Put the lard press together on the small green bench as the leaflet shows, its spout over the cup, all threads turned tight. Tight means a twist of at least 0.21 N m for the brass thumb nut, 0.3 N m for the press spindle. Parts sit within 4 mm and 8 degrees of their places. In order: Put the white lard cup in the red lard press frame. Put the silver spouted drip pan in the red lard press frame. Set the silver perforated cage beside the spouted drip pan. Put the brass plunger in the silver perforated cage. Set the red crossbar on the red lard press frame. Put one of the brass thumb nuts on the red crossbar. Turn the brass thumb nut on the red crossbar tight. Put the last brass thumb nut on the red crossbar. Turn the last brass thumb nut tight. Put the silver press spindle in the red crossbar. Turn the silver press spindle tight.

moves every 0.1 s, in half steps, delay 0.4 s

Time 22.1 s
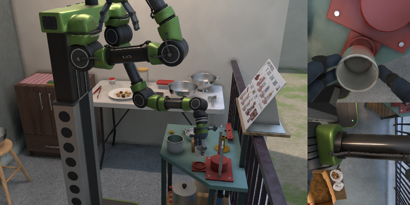C522 R466542547500600500598500481126t500425646i512574647m488574647e518563534 L558708583500600502518502402047t500532645i512468646m488467646e483658647

L500510503
L503522502
L503536502502498501500
L503542502
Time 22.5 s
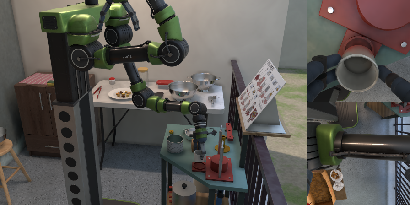C522 R466541548500600500598500481126t500425646i512574647m488574647e518563534 L558711583500600501517501401047t500532645i512468646m488467646e483659647

L502542501
L499536502
L499528502
L498520503
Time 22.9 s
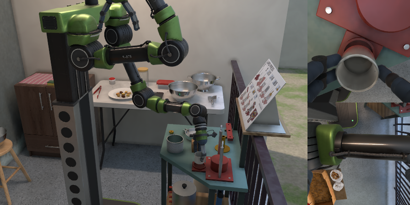C522 R466541548500600500598500481126t500425646i512574647m488574647e518563534 L559716583500600502518502402047t500532645i512468646m488467646e483658647

L499512502
hold
hold
hold
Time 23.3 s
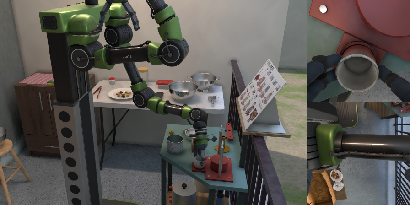C522 R466541547500600500598500481126t500425646i512574647m488574647e518563534 L559721583500600502518502402047t500532645i512468646m488467646e484658647

Lt500489498i500510498m500510498
Lt500496500i500504500m500504500
Lt500501500i500499500m500499500
Lt500502500i500498500m500498500
Lt500503500i500497500m500497500
Lt500504500i500496500m500496500
Lt500507500i500493500m500493500
Lm500495500
